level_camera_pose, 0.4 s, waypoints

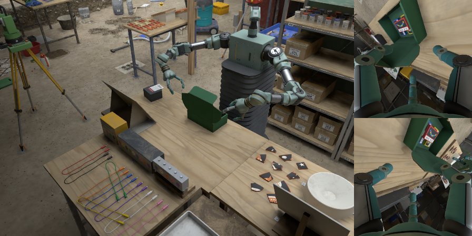R -48 1044 1729, 41 71 -57, 46 -70 -54, 95, tips 0 -56 147, 48 28 147, -48 28 147. L 296 1052 1452, -57 71 41, 55 70 -44, 95, tips 0 55 147, 49 -28 147, -48 -28 147. Base. Camera 2030, -2 60 80, 100 4 0
R488761682541571443546430446095t500500500i500500500m500500500 L574763613443571541555570456095t500500500i500500500m500500500 B500500500

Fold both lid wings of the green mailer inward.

L565761602444571542553570452096
